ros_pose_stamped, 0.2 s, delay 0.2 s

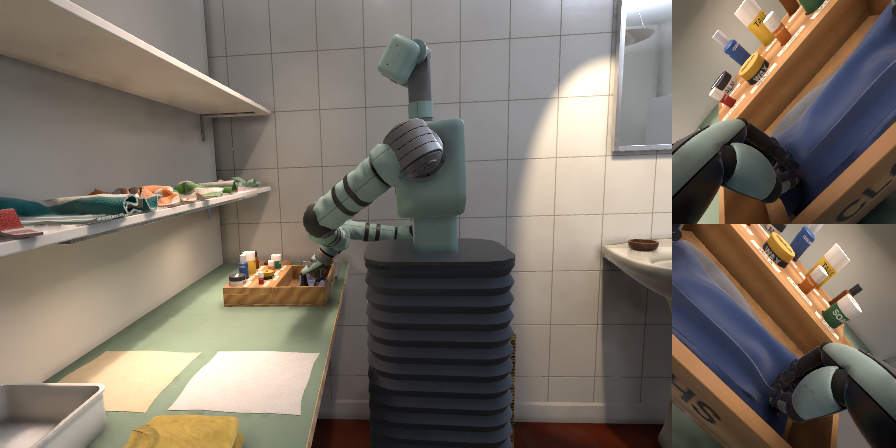R 363 -347 31, -3 0 -100, 100 5 -3, 0, tips 14 38 103, 19 47 105, 4 44 104. L 358 -159 31, -4 0 -100, -100 -5 4, 0, tips 12 -35 103, 18 -45 105, 3 -44 104. Base. Camera 77 1150 438, 14 -98 -14, -99 -14 -4
right_pose: {position: {x: 0.3628, y: -0.3468, z: 0.0309}, orientation: {x: -0.691, y: -0.723, z: 0.011, w: 0.011}}
right_gripper: {position: 0.0000}
right_thumb: {thumb_x: 0.0143, thumb_y: 0.0381, thumb_z: 0.1028}
right_index: {index_x: 0.0185, index_y: 0.0472, index_z: 0.1053}
right_middle: {middle_x: 0.0043, middle_y: 0.0443, middle_z: 0.1039}
left_pose: {position: {x: 0.3580, y: -0.1589, z: 0.0312}, orientation: {x: 0.724, y: -0.690, z: -0.014, w: 0.012}}
left_gripper: {position: 0.0000}
left_thumb: {thumb_x: 0.0116, thumb_y: -0.0351, thumb_z: 0.1028}
left_index: {index_x: 0.0181, index_y: -0.0446, index_z: 0.1052}
left_middle: {middle_x: 0.0034, middle_y: -0.0438, middle_z: 0.1043}
base: {forward: 0.0000, left: 0.0000, turn_left: 0.000}

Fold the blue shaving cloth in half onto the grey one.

right_pose: {position: {x: 0.3624, y: -0.3469, z: 0.0302}, orientation: {x: -0.691, y: -0.723, z: 0.005, w: 0.004}}
right_gripper: {position: 0.0121}
right_thumb: {thumb_x: 0.0121, thumb_y: 0.0229, thumb_z: 0.1048}
right_index: {index_x: 0.0177, index_y: 0.0541, index_z: 0.1054}
right_middle: {middle_x: 0.0035, middle_y: 0.0549, middle_z: 0.1057}
left_pose: {position: {x: 0.3570, y: -0.1592, z: 0.0306}, orientation: {x: 0.724, y: -0.690, z: -0.005, w: 0.005}}
left_gripper: {position: 0.0121}
left_thumb: {thumb_x: 0.0126, thumb_y: -0.0235, thumb_z: 0.1042}
left_index: {index_x: 0.0172, index_y: -0.0546, index_z: 0.1045}
left_middle: {middle_x: 0.0032, middle_y: -0.0547, middle_z: 0.1048}
base: {forward: 0.0000, left: -0.0001, turn_left: 0.000}
